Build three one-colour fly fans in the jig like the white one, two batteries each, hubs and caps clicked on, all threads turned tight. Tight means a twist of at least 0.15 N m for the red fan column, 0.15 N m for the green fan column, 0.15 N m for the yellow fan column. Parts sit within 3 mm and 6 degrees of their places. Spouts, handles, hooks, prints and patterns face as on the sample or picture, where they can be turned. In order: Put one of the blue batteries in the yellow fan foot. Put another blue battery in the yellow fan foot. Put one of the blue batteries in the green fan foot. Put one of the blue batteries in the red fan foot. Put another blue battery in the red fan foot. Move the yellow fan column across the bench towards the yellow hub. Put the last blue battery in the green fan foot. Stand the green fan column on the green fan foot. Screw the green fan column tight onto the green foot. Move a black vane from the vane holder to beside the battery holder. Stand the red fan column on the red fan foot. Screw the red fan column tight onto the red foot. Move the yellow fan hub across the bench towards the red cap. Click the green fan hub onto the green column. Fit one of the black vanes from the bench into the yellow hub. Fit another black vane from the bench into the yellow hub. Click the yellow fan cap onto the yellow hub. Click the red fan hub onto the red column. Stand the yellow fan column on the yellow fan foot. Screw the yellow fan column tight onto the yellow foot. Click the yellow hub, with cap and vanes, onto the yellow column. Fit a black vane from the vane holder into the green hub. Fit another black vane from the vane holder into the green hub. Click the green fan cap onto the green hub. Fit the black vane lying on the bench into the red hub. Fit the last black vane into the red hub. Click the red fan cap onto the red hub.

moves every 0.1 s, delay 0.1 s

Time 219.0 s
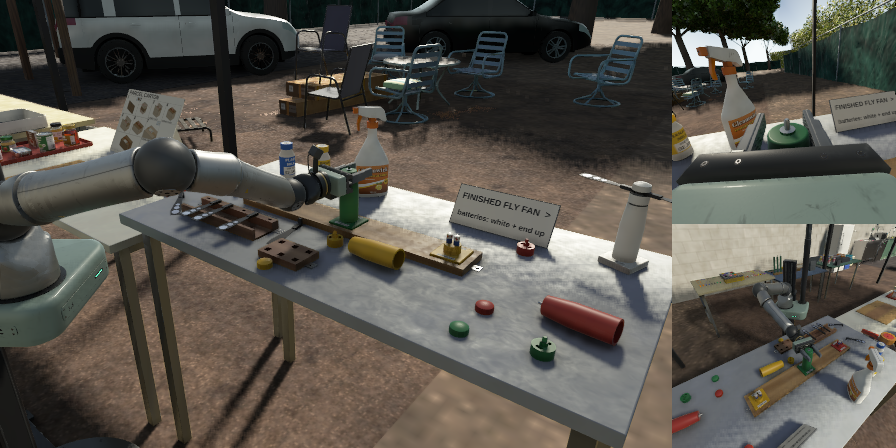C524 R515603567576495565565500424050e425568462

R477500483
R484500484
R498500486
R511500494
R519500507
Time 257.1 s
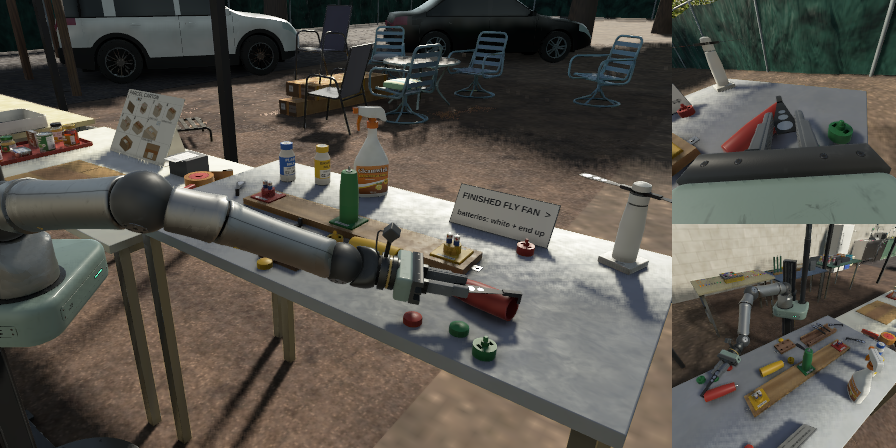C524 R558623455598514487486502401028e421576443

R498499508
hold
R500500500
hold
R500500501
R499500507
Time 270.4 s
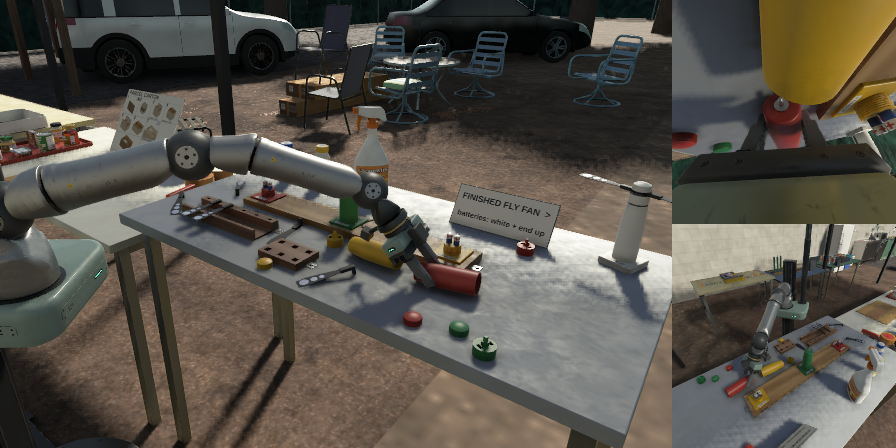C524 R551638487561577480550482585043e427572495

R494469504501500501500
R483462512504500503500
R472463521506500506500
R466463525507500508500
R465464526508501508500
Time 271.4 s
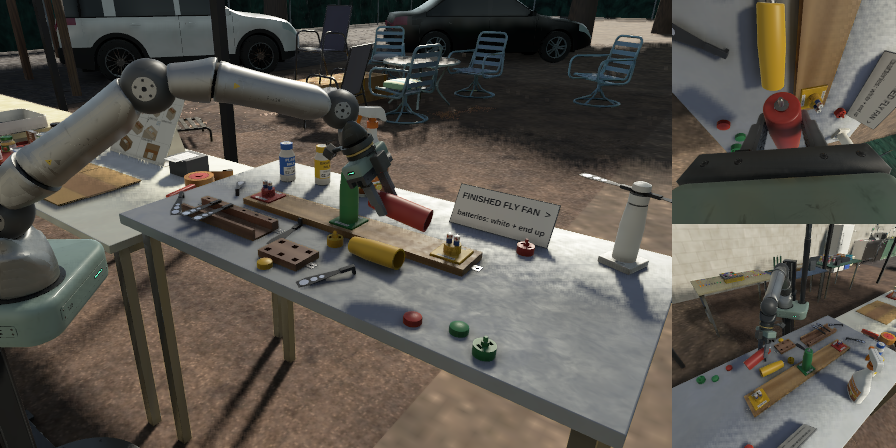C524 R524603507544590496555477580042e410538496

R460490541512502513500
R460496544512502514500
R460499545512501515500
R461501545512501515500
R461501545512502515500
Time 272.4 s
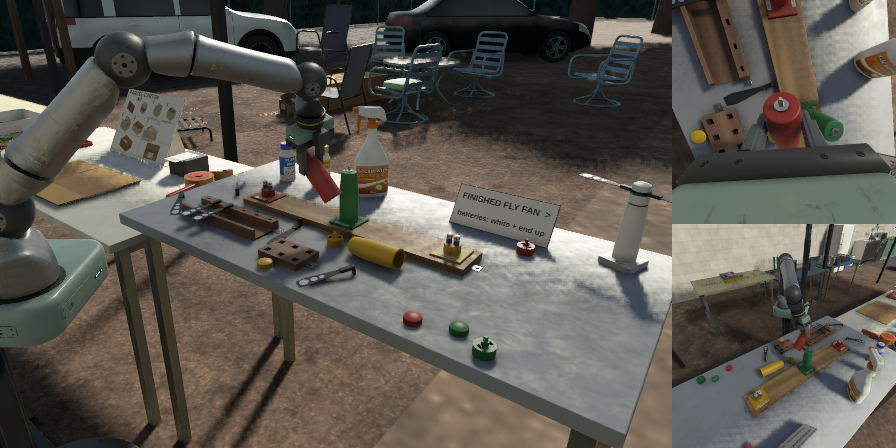C524 R481597553496593536573478565042e400528499

R462498545511501515500
R464498546511501515500
R467498548510501515500
R470498550510501516500
R474497551510501515500
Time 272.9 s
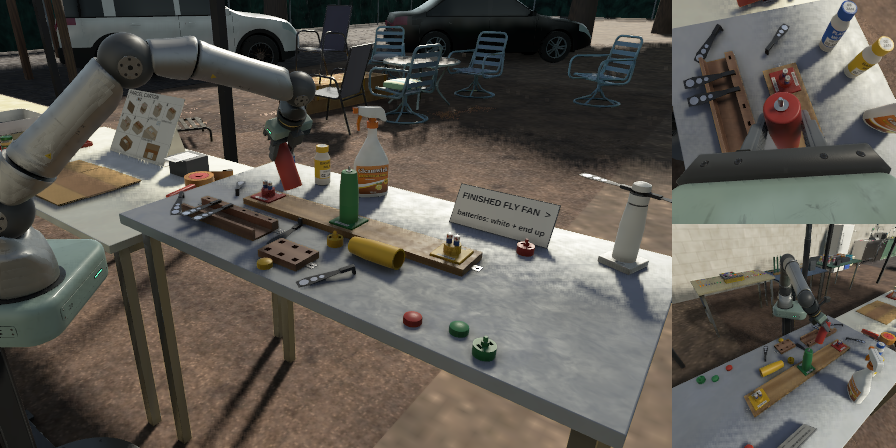C524 R460597579472580554579488560042e400529503

R477497551509501514500
R479499548509501514500
R486505535507501510500
R492511520504500505500
R497509508502500502500
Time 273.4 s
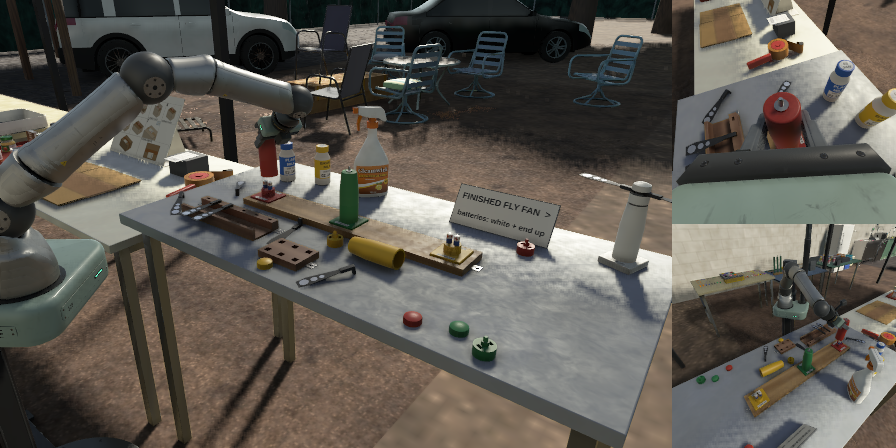C524 R448597604455561565582499557042e406538511

hold
R500500499
hold
R500501499
R501508497502500502500
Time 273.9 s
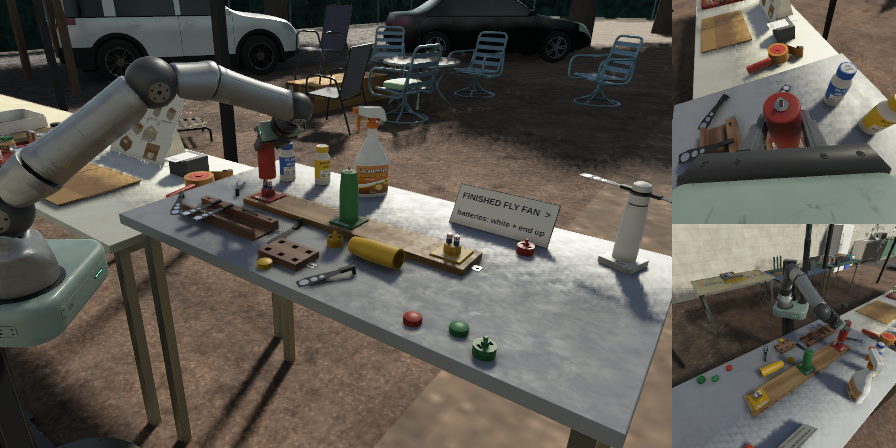C524 R447599606454559566582500557042e407540512

R503515496505500504500
R504518495506500505500
R503516495505500504500
R502512496503500502500
R501507498502500501500
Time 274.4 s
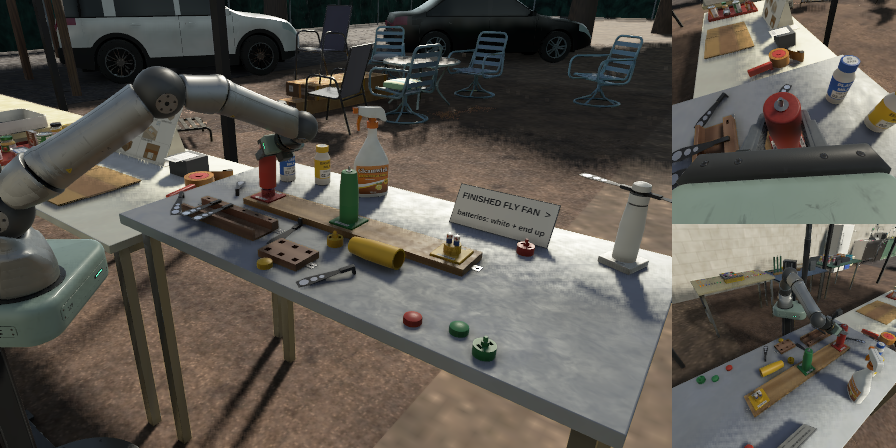C524 R449606604450551570582501557042e412545509

R500504500
R499503501
R498503503499500500500
R497503503498500499500
R497503504496500498500
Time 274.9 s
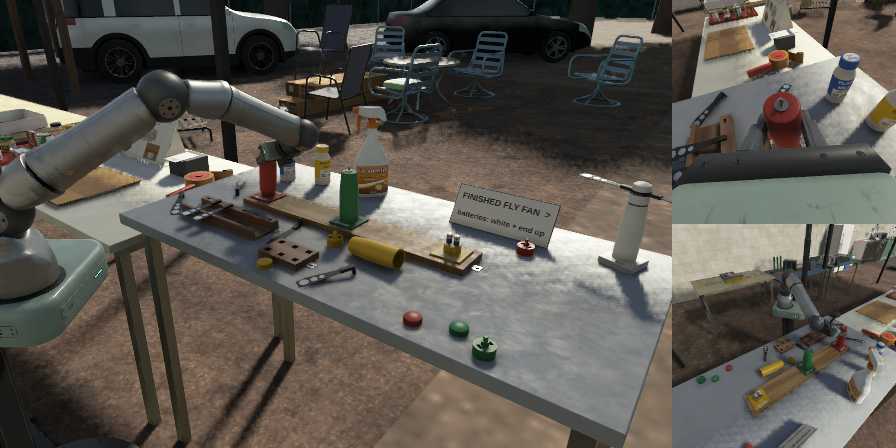C524 R449608604450549572582500557042e413546509

R497502503495500497500
R498505504495500497500
R498507503495500497500
hold
R499501500498500499500
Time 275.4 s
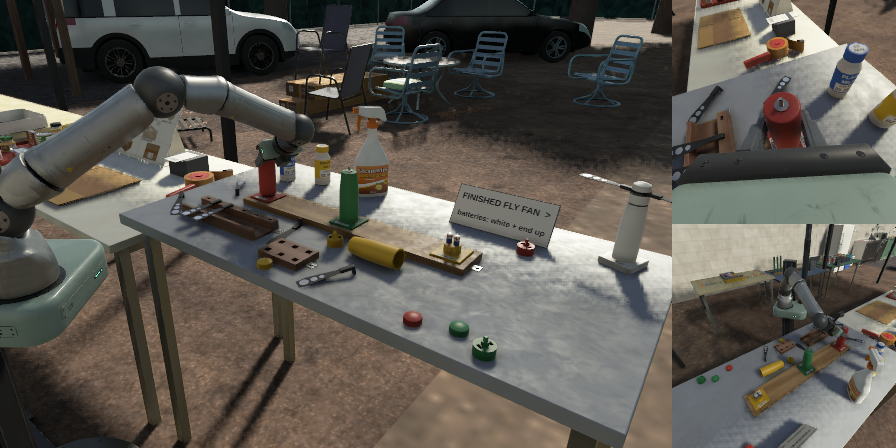C524 R447611606453558567582500557043e410545512

hold
hold
R500500499499500500510
R500500499499500500508
R500500500
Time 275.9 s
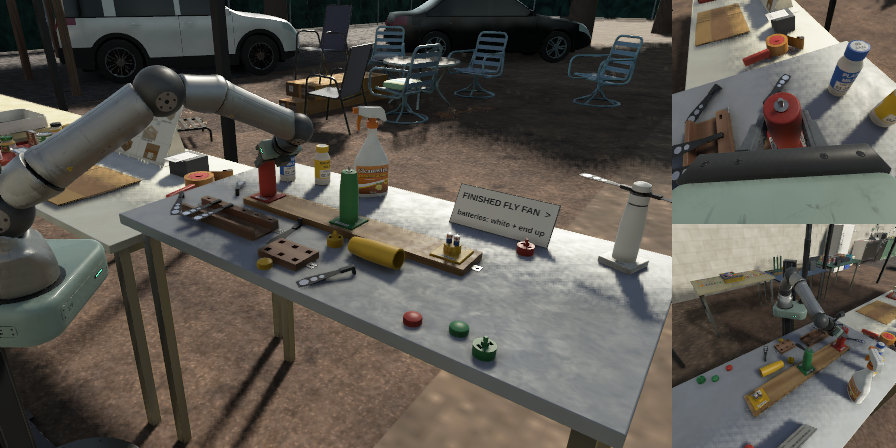C524 R447611606453558567582500557053e410544513

hold
R501502498
R504507494
R505508495501500500500
R505504500
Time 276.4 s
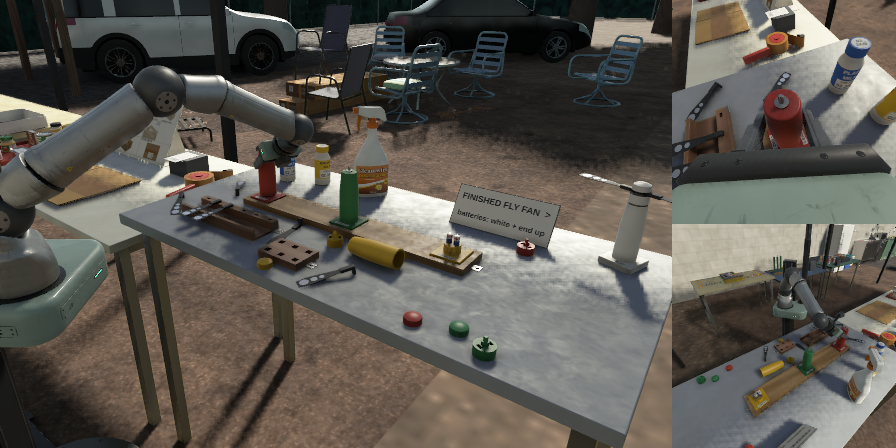C524 R448612605454559566582501557050e410545512

R501500507
R493500514
R489500520
R488500522
R489500515
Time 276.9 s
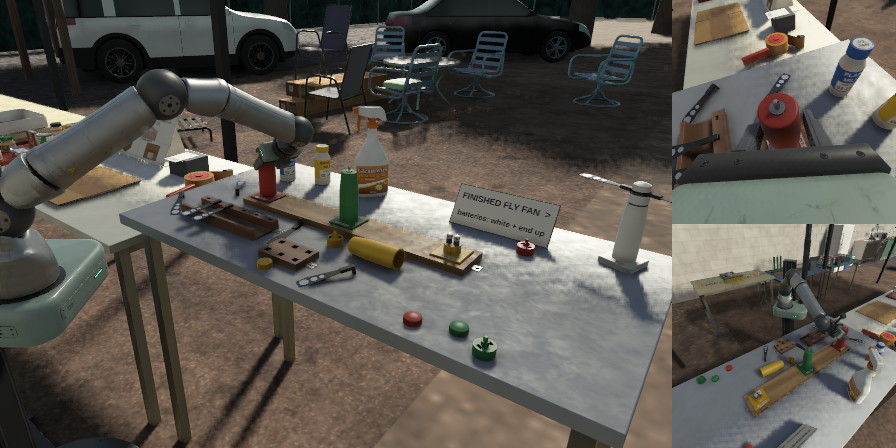C524 R446613609453558566582501557051e410546515

R488499503
R493499492
R504500485
R511500480
R513500478
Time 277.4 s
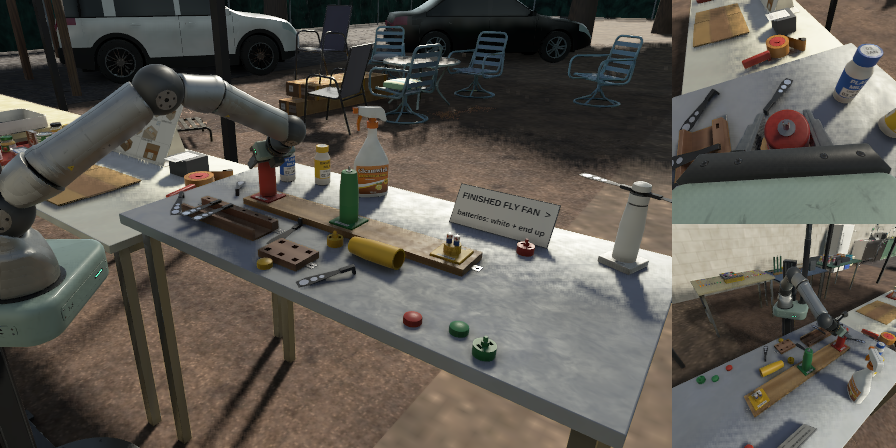C524 R443613610454558567582500557051e409544514

R511500484
R510499494
R504499506
R496501515
R489501520
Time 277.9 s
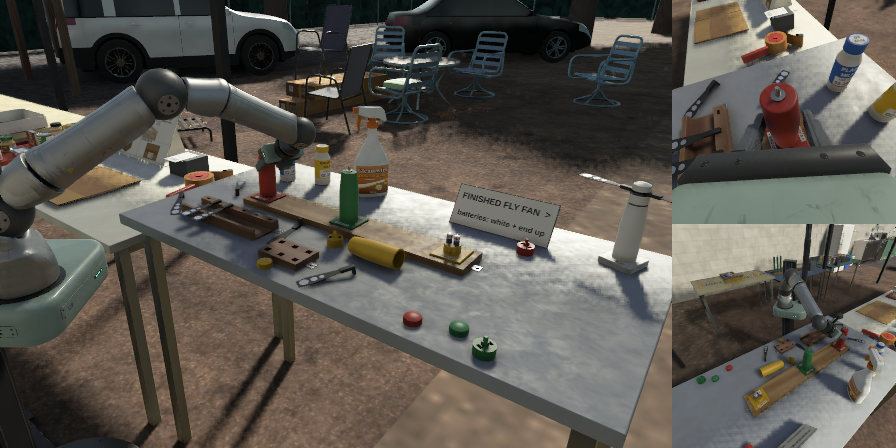C524 R449613605454558567582500557051e411546513

R488500522
R488500516
R488500504
R494500491
R505500484
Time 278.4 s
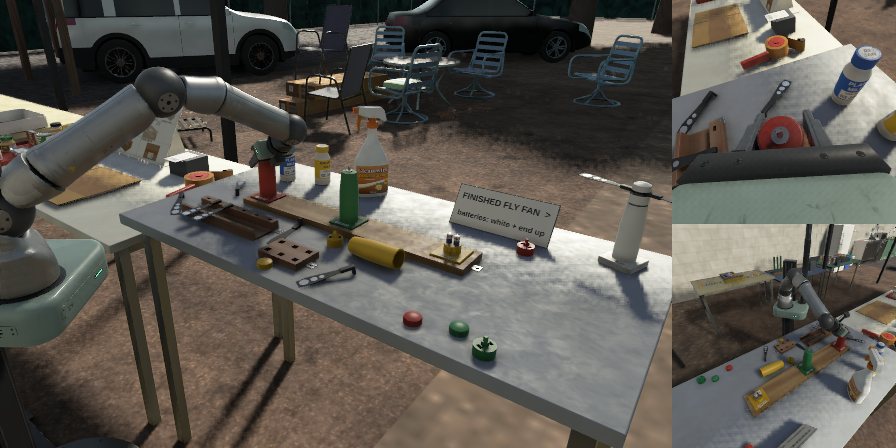C524 R442614613454558567582500557050e409545516

R511500480
R512499478
R511499484
R510499494
R504499506
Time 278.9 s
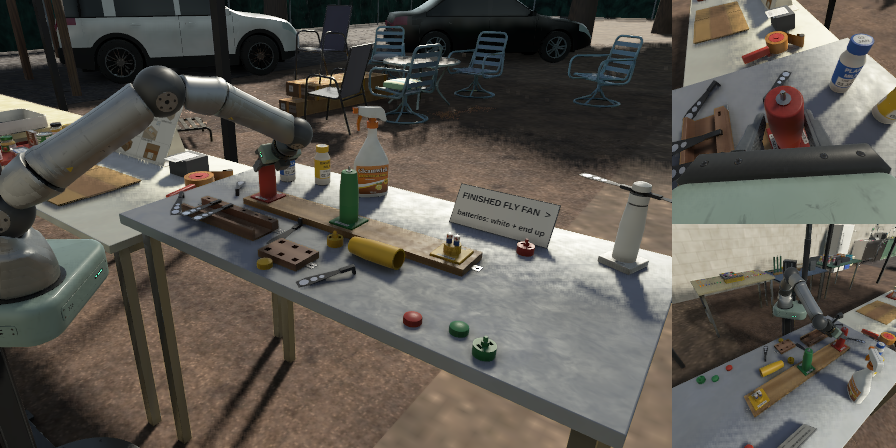C524 R448614605454558567582500557051e410545512

R496501516
R489500520
R488500522
R489500515
R488500503
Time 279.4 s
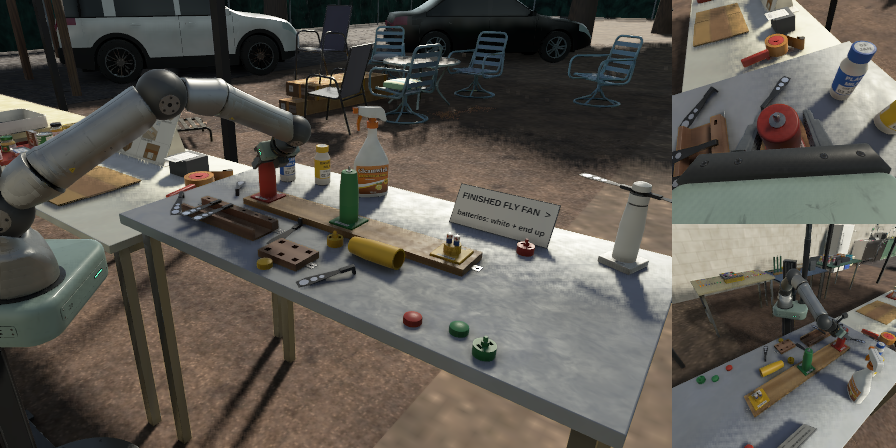C524 R445613612453558566582501557051e410546516

R493500491
R504499484
R511499480
R513499478
R512499484
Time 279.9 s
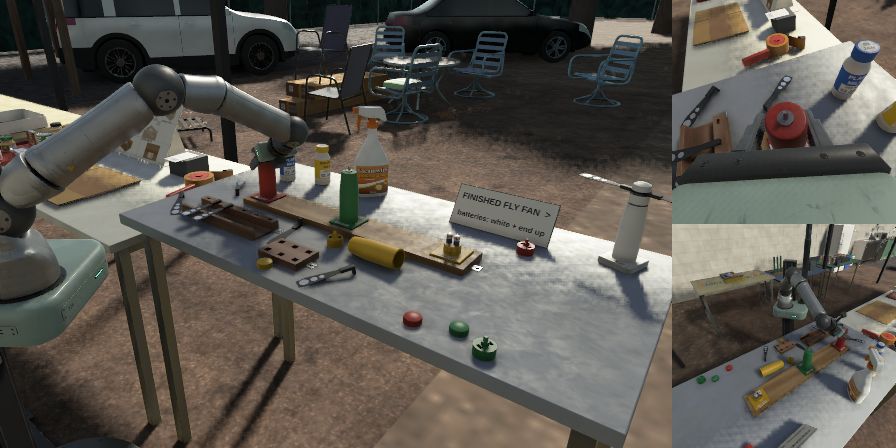C524 R445614608454558567582500557051e409544513

R510499494
R504499506
R496501516
R489500520
R488500522
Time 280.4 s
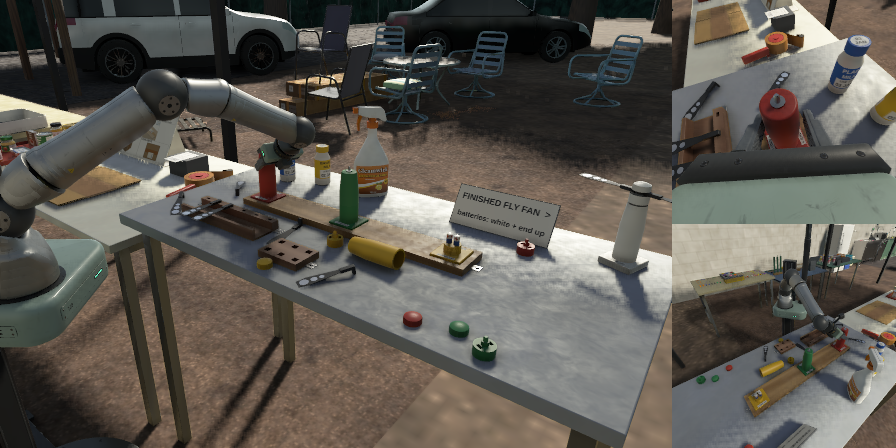C524 R448613607453558566582500557051e411546514

R489500515
R489500503
R493500491
R504499484
R511499480
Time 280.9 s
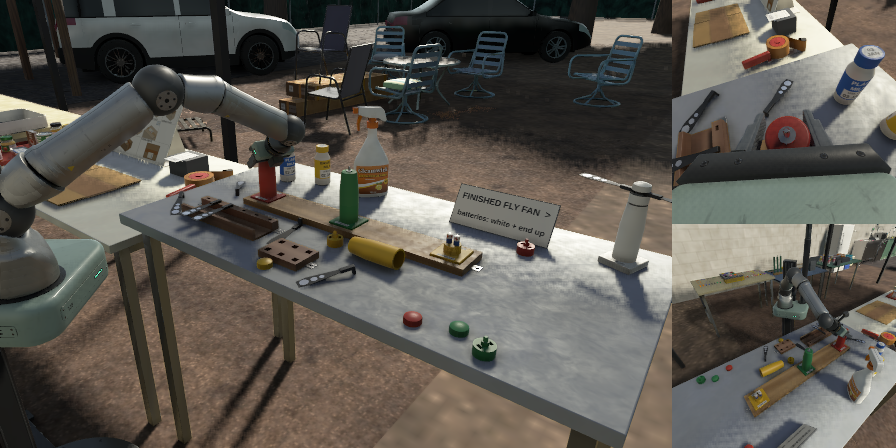C524 R442614612454558567582500557051e408544515

R513499478
R512499484
R510499494
R504499507
R496501516
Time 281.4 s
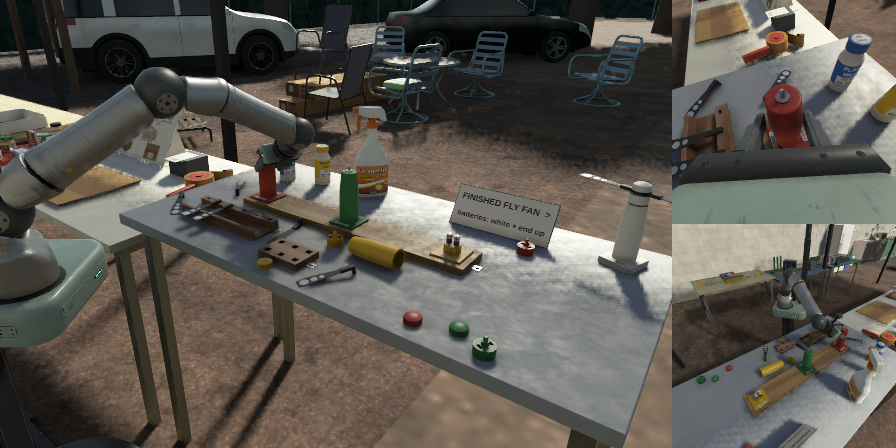C524 R449613604454558567582500557050e411545512

R489500520
R489500522
R488500515
R488500503
R493500492
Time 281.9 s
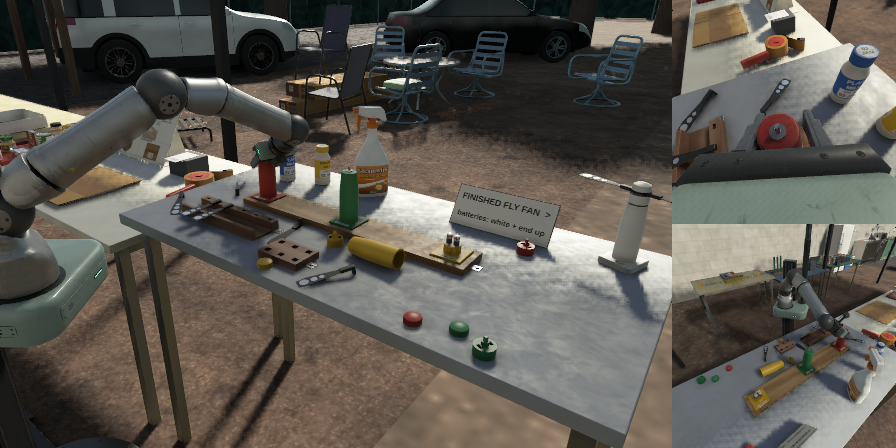C524 R444613613453558566582500557050e409546516

R505499484
R512499479
R515499475
R515500480
R514500489
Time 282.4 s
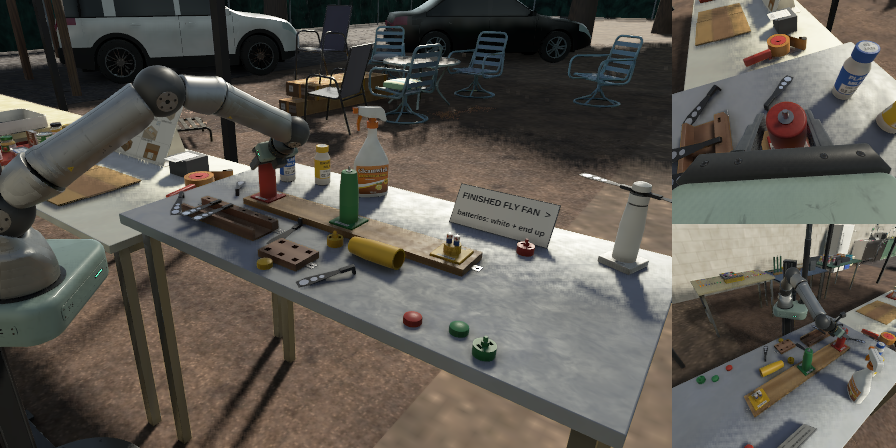C524 R445613607453558566581500558052e410545513

R507500502
R496501515
R489501521
R487500524
R487500518
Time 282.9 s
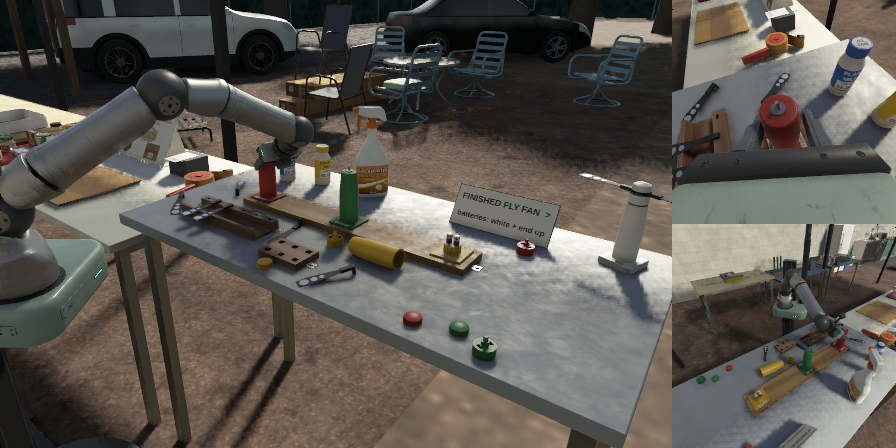C524 R447613608453559566582501557051e410547515

R486500508
R493500493
R505500484
R512501479
R516500474
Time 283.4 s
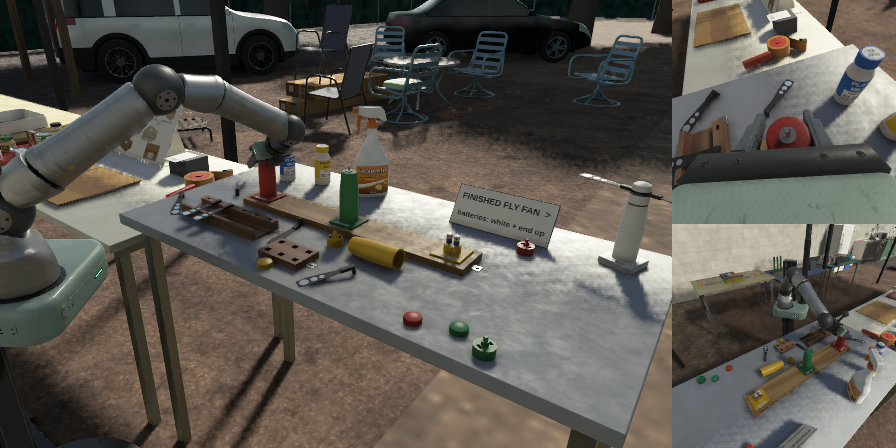C524 R442613611453558566582500558051e409544515

R515500478
R512500486
R504500498
R496500509
R493500511
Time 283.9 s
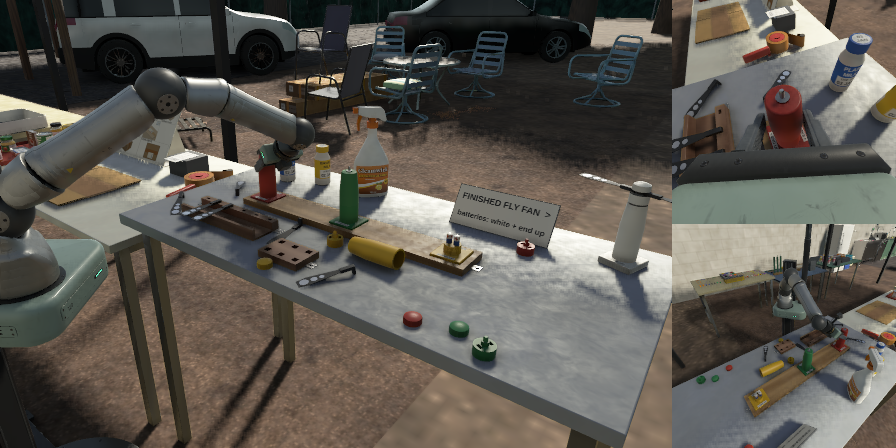C524 R448613604453558567582500557050e411545512

hold
R500500501
hold
hold
R500500500500500500460
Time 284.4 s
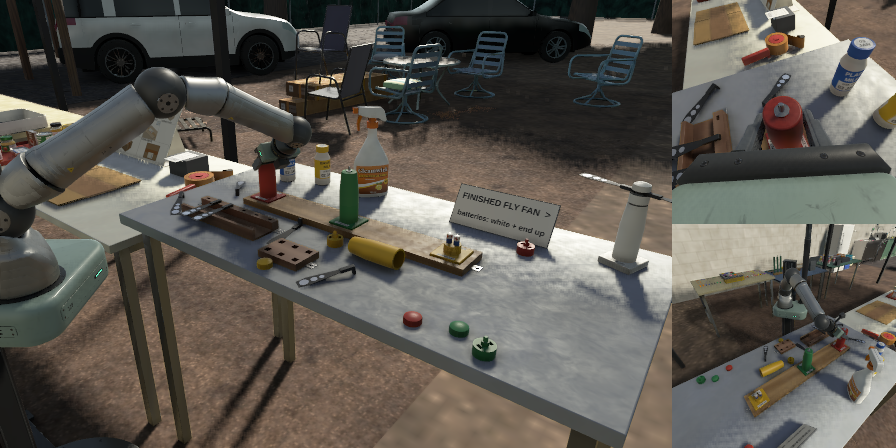C524 R446613608454558567582500557050e410545513

R500500500500500500460
R500500500500500500490
R499500499500500500490
R500500500500502500490
R500500500500506500500
R501500500500511500500
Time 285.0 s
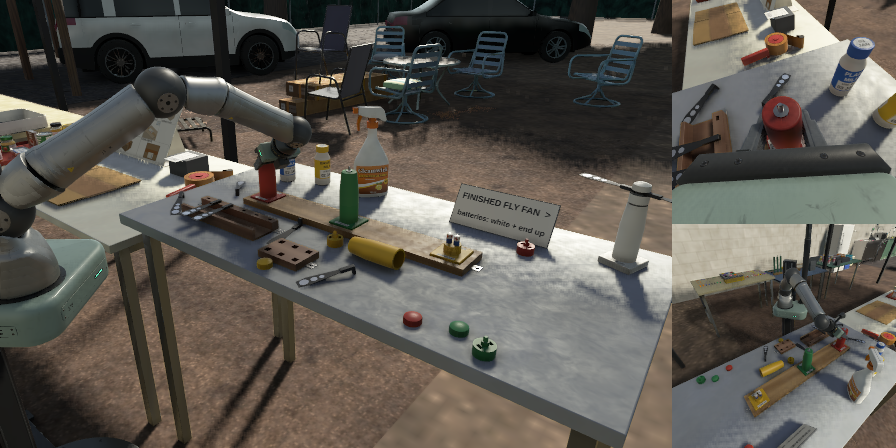C524 R446613608454558567582500557042e410545513

R501500500500515500500
R502500500499515500500
hold
hold
R501500498499507500517
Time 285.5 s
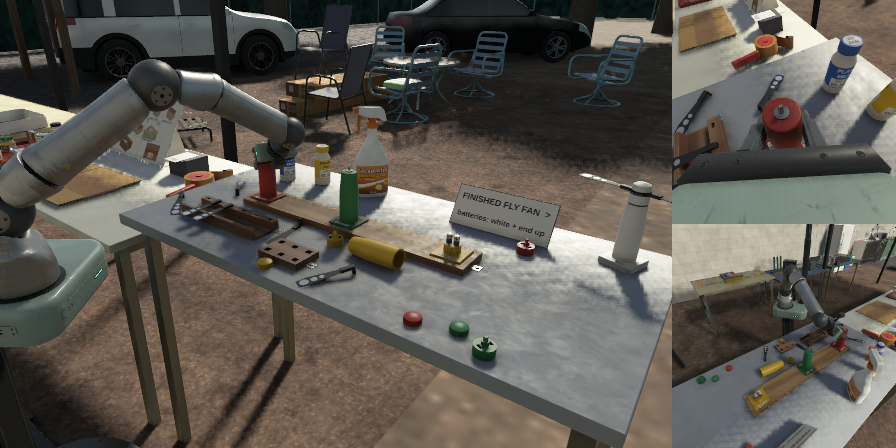C524 R446613608461558571588500548042e408541511

hold
hold
R501499501500503500500
R501497500
R503486495500499500500
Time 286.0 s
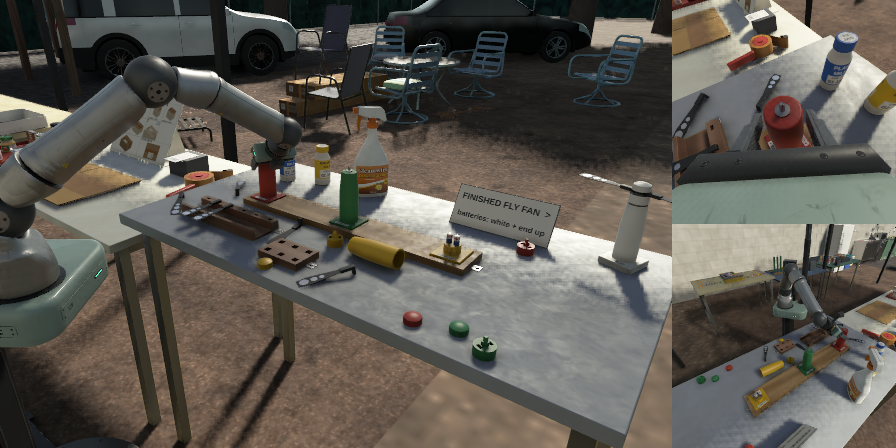C524 R447613608464559573590500544059e407539510

R506475489500497500500
R508474481499495497500
R508480473497494494500
R507494466495494490500
R507508461493493487500
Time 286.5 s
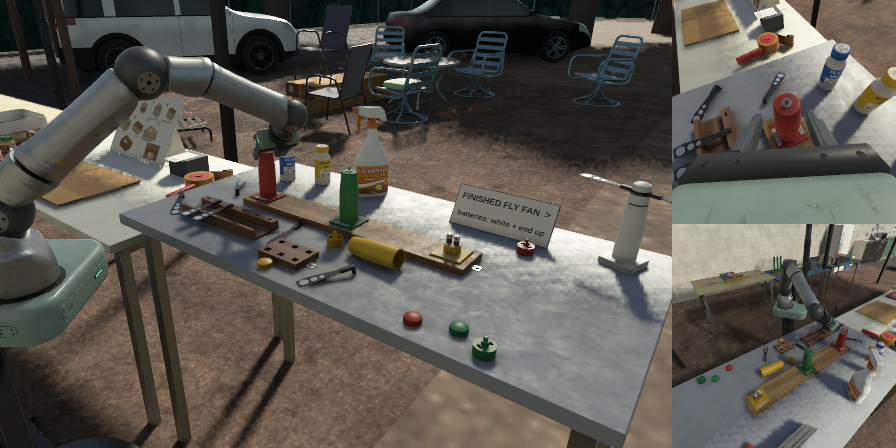C524 R450603598463563568586496551059e405535507

R509514460492493486500
R511514462491493486500
R513514465491492486500
R516514467491492487500
R518514468491492487500
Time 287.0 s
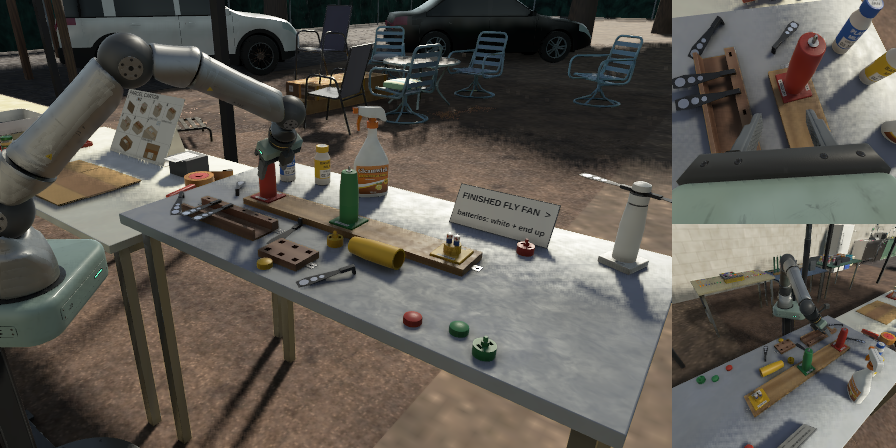C524 R456610577474581553575483564059e400529502

R520513470490492487500
R521513471490491488500
R521513471490491489500
R521513470490491489500
R522512471490491489500
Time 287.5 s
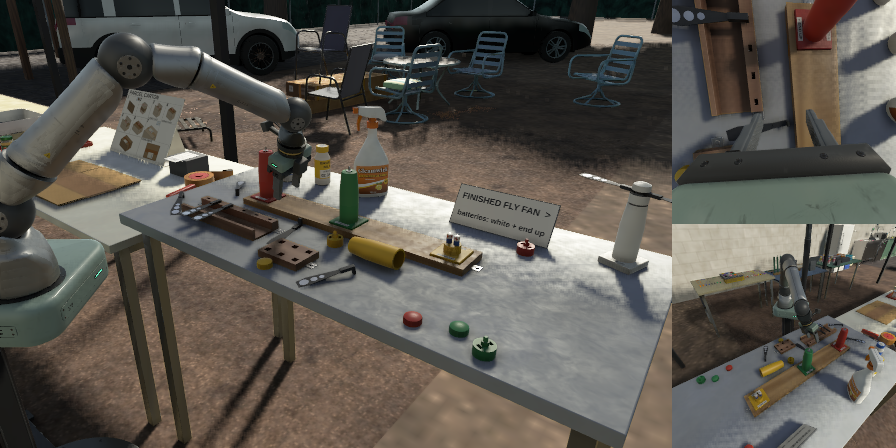C524 R467617560487593534559480578059e400529502

R524513472489491489500
R526513472489491489500
R529512473489490490500
R533511473488490491500
R535512476488491491500
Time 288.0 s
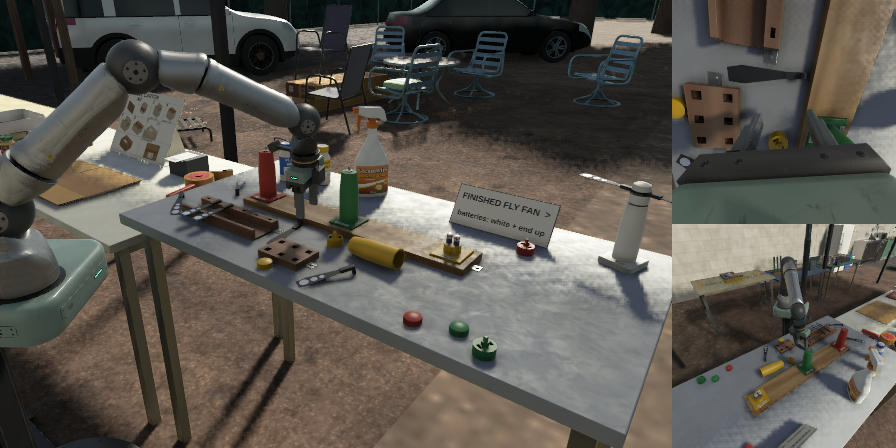C524 R482624545502599513540487591059e403532504

R535511477488491492500
R529509481490492494500
R522507486493495495500
R511503493496498497500
R503500498
